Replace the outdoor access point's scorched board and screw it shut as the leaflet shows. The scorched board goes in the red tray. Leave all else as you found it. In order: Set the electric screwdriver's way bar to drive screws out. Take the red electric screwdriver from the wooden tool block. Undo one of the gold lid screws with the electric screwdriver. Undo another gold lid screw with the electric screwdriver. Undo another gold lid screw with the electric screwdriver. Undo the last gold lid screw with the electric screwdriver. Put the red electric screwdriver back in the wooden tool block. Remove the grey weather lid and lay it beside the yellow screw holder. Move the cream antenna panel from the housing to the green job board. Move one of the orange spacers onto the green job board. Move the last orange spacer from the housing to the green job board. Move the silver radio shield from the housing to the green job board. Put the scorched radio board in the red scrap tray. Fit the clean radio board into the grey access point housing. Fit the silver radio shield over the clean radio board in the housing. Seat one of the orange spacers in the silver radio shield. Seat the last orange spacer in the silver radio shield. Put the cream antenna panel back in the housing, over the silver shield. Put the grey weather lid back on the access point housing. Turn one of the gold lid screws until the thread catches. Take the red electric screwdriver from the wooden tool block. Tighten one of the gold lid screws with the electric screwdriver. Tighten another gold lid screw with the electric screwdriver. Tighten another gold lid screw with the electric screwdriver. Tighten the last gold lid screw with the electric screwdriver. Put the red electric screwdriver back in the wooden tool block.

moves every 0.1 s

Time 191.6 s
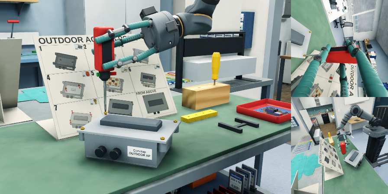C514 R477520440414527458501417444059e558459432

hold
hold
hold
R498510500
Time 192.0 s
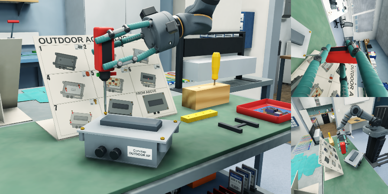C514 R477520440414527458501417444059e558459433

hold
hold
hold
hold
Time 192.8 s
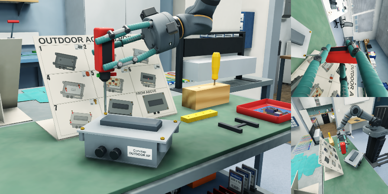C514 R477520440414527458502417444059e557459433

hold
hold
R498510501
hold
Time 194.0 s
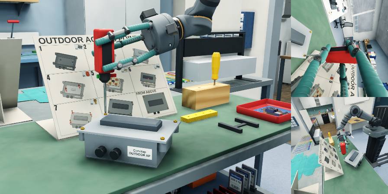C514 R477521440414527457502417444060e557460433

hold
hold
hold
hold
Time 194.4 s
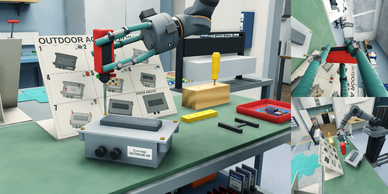C514 R477521440414528457502417444060e557460433

hold
hold
hold
hold
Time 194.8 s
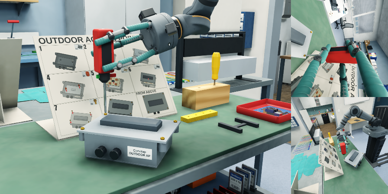C514 R477521440415528456502417444060e557460434

R499504501
R499501501499501499500
R500500501499496499500
R501498500499492499500
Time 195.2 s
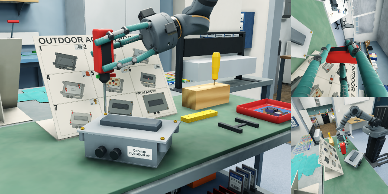C514 R477521440416528454503417444060e557460435

R502489500500493500500
R503478502500499500500
R509476510501505500500
R517482519501510501500e518487493
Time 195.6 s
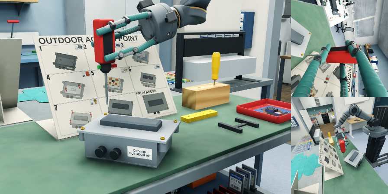C514 R479514442418529451504417444059e558456435

R524491529500514501500e523491494
R528496535499516501500
R530499537500517500500
R530500537500518500500
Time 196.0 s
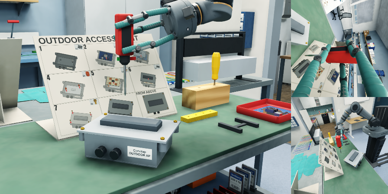C514 R490511456408528473491417445059e569452433

R530499537500518500500
R530499536500517500500
R530499537500518500500e518496495
R530500537500518500500e518498493
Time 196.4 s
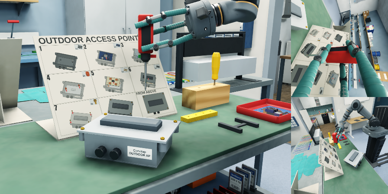C514 R504511472404527499477417450059e578449431

R531499536500517500500
R531499536500518500500
R531500538500518500500
R530499537500518500500
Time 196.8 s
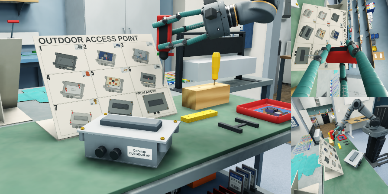C514 R518511488407527525464417458059e584447430

R531499537500518500500
R532499536500518500500
R532499536500518500500e506499494
R532499537500518500500e505502495
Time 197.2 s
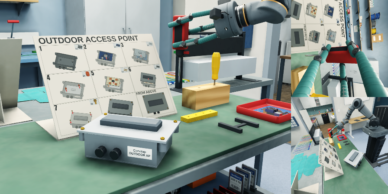C514 R532511505418527550454417470059e588447429

R531498536501518500500
R532498536501518500500
R531501534500518500500
R528503531500517500500
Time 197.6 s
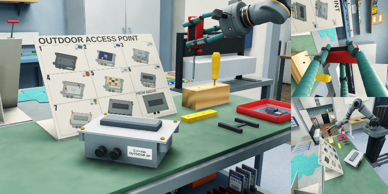C514 R546511520434527570448417483059e589448429

R518510521500512500500
R509515511
R503511504500502500500
hold
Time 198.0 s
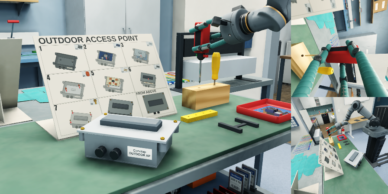C514 R552517527442527577446417489059e589451432

hold
hold
hold
hold
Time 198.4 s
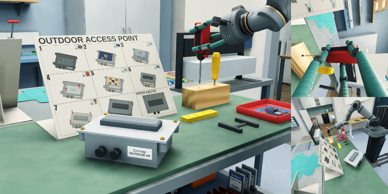C514 R552517527443527577446417489059e589451432

R499506501
R500514502
R500521502500500499500
R501526500
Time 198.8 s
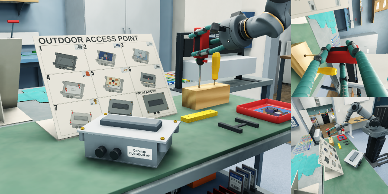C514 R552522527443528577445417489059e589454435

R500527499
R501525500
R500521500
R500515499e501514505
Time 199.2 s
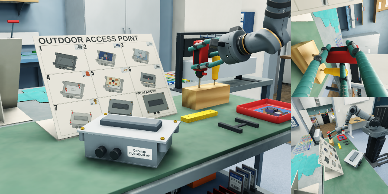C514 R551534527443528577445417489059e590462440

R501507499e501509501
hold
R500500500
hold
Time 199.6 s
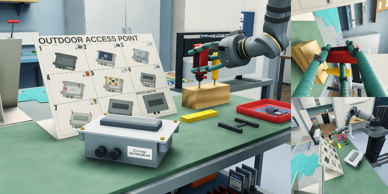C514 R552536527443528577445417489059e590464440

R500500500500500500520
hold
hold
R501500499
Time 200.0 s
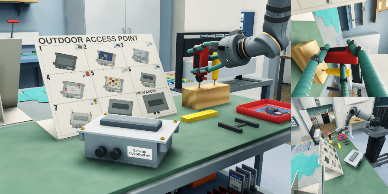C514 R551535527443528577445417489071e590464440

hold
hold
R501500498500500500510
R509500488
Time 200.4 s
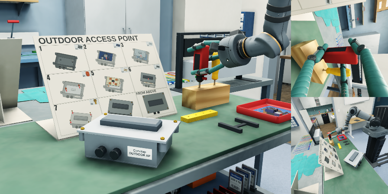C514 R552535527443528577445417489081e590464440

R518499477
R523498470
R525497468500499500500
R523498471
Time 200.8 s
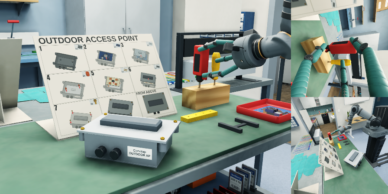C514 R561535515443528577445417489090e597460435

R517499476
R509500487
R502500496
hold
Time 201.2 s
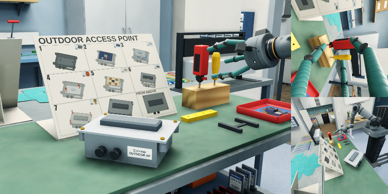C514 R566534508442528577445417489090e602458432

hold
hold
hold
hold
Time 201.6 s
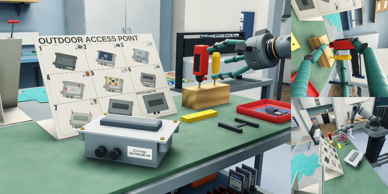C514 R566534508442528577445417489090e602458432

hold
hold
hold
hold
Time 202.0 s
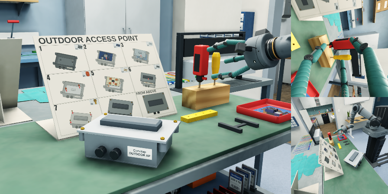C514 R566534508442528577445417489090e602458432

hold
hold
hold
hold
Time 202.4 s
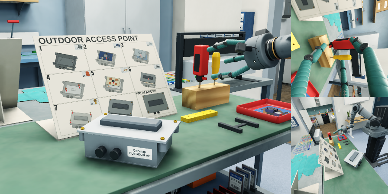C514 R566534508442528577445417489090e602458432

done
